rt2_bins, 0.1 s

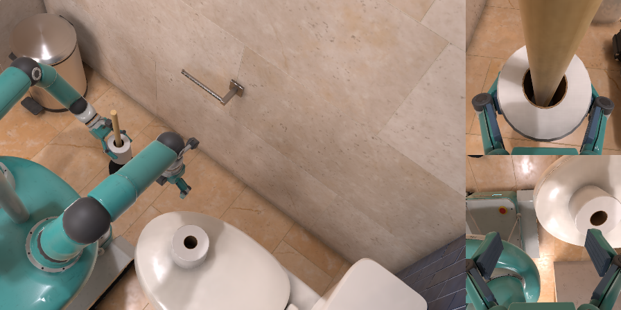R 365 -303 699, 0 0 -100, 0 -100 0, 96. L 502 39 257, 6 -82 -58, -100 -8 0, 74. Camera -72 -659 2061, 41 18 -89, 60 -79 12

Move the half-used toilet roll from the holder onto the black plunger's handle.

0 128 128 128 128 128 128 0 128 128 118 128 128 128 63
